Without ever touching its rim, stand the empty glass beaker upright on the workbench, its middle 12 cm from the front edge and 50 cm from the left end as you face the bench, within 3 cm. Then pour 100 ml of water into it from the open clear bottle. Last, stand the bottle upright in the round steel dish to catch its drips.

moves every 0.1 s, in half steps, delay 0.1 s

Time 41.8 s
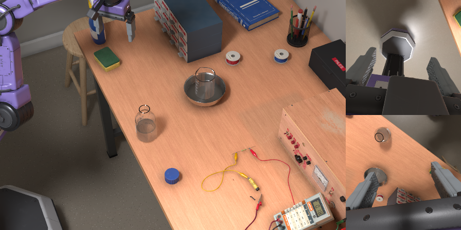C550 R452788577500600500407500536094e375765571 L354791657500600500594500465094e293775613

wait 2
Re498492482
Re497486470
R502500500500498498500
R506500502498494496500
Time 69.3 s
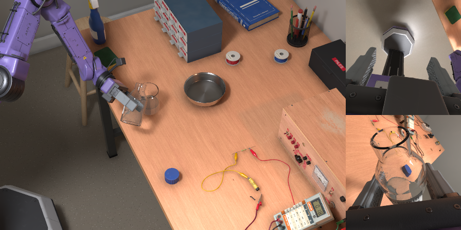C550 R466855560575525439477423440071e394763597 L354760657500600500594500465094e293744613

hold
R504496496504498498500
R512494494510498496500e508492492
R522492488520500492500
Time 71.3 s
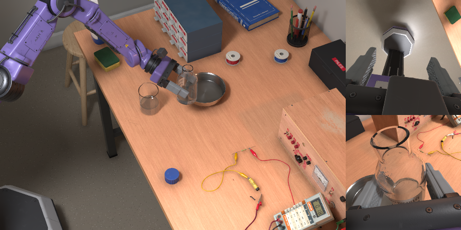C550 R511851582585539465464493407071e413764588 L354760657500600500594500465094e293743613

R562524591508498496500e542574503
R547536573
R535546553504500498500
R519554532
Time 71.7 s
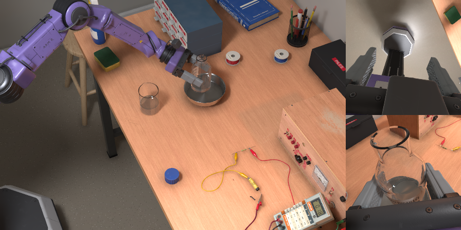C550 R522856598586539467464499407071e420777588 L354760657500600500594500465094e293743613

R508556516502500500500
R500550506
R498538502
R496524500
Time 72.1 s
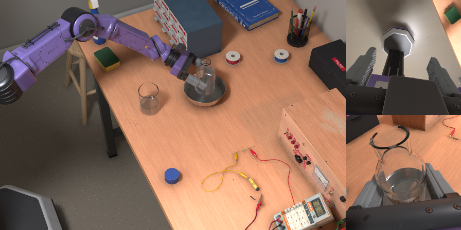C550 R525865602586539467464500407071e423788589 L354760657500600500594500465094e293743613

R496512500
hold
hold
hold
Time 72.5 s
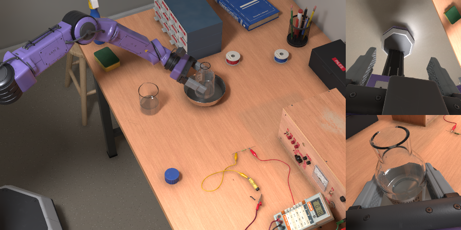C550 R525869602586539467464500407071e423791589 L354760657500600500594500465094e293743613

hold
R500500500500498500523
hold
R500500500500500500500
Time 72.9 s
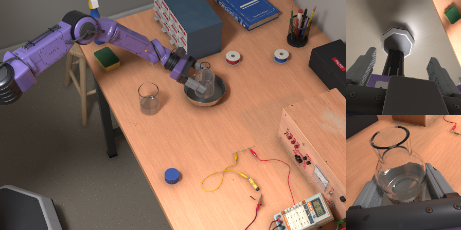C550 R525869602586539467464500407083e423791589 L354760657500600500594500465094e293743613

hold
R498500500
R492498502
R484494506
